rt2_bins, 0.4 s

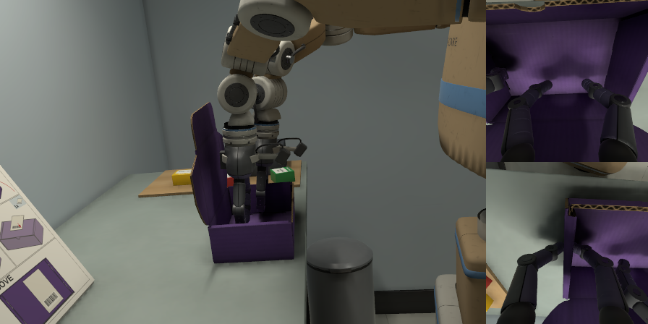R 468 -59 23, 14 2 -99, -21 98 -1, 4, tips 0 -11 145, 0 10 145. L 462 71 38, 7 1 -100, -21 98 -1, 48, tips 0 32 146, 0 -32 147. Base. Camera 175 809 344, 34 -91 -24, -94 -32 -11

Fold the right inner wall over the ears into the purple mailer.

0 127 128 128 128 128 128 255 128 128 128 128 128 128 116 125 175 106 144 152 155 128 137 130 128 115 131 128 128 128
